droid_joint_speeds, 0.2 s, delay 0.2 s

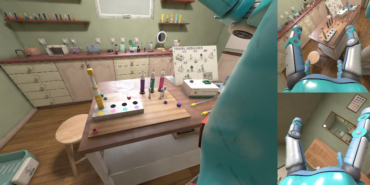R joints 16 74 3 130 -27 -13 -51, 463 -306 600, 74 48 48, 21 50 -84, 126, tips 0 -73 123, 96 0 108, 0 72 123, -96 0 108. L joints 33 50 -2 121 -73 74 -89, 398 173 420, 14 -91 -40, -86 -31 40, 126, tips 0 73 123, 73 0 123, 0 -73 123, -73 0 123. Torso joints 536. Base. Head -49 33. Camera 134 -67 350, 55 -63 -55, -75 -66 0

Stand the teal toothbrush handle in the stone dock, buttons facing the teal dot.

[-0.32, -0.15, -0.01, -0.03, 0.99, -1.12, 0.29, 0.00, 0.000, 0.000, 0.000, 0.000, 0.000, 0.000, 0.000, 0.000, 0.000, 0.000, 0.000, 0.000, 0.01, 0.00, 0.00, -0.01, 0.00, 0.00, 0.01, 0.00, 0.000, 0.000, 0.000, 0.000, 0.000, 0.000, 0.000, 0.000, 0.000, 0.000, 0.000, 0.000, -0.003, 0.000, 0.000, 0.00, 0.00, 0.00]
